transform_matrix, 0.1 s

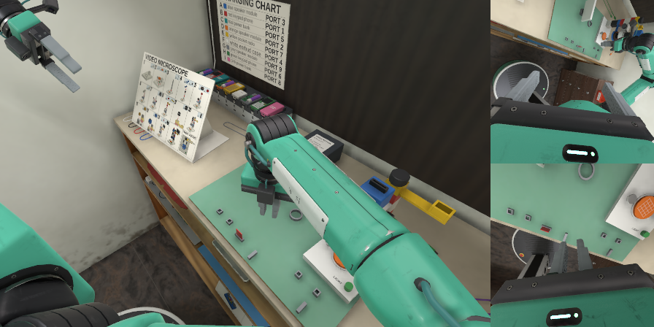R 467 -315 163, 1 -1 -100, 23 -97 1, 17. L 405 145 406, 13 -64 -76, -17 -77 62, 110. Camera 132 -470 651, 62 40 -68, 52 -85 -3
right matrix: 0.974 0.227 0.006 0.467 0.227 -0.974 -0.010 -0.315 0.003 0.011 -1.000 0.163; gripper: 0.017
left matrix: 0.976 -0.173 0.129 0.405 -0.051 -0.766 -0.641 0.145 0.210 0.619 -0.757 0.406; gripper: 0.110

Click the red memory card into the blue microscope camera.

right matrix: 0.852 0.524 0.002 0.459 0.524 -0.852 0.000 -0.288 0.002 0.002 -1.000 0.134
left matrix: 0.976 -0.173 0.129 0.405 -0.051 -0.765 -0.642 0.145 0.210 0.620 -0.756 0.406
